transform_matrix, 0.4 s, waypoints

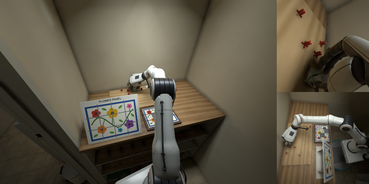R 825 -175 897, 43 -11 -89, 41 91 9, 28, tips 21 42 176, 34 92 178, 9 90 177, -14 59 85, -31 58 77. Base. Camera 22 122 1517, 72 -30 -62, -39 -92 0
matrix: -0.805 0.406 0.434 0.825 0.401 0.910 -0.106 -0.175 -0.438 0.088 -0.895 0.897; gripper: 0.028; thumb: 0.021 0.042 0.176; index: 0.034 0.092 0.178; middle: 0.009 0.090 0.177; ring: -0.014 0.059 0.085; little: -0.031 0.058 0.077
base: 0.000 0.000 0.000

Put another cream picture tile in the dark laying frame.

matrix: -0.720 0.564 0.404 0.790 0.539 0.821 -0.187 -0.177 -0.437 0.083 -0.896 0.898; gripper: 0.013; thumb: 0.022 0.046 0.175; index: 0.034 0.089 0.177; ring: -0.014 0.059 0.083; little: -0.031 0.058 0.075
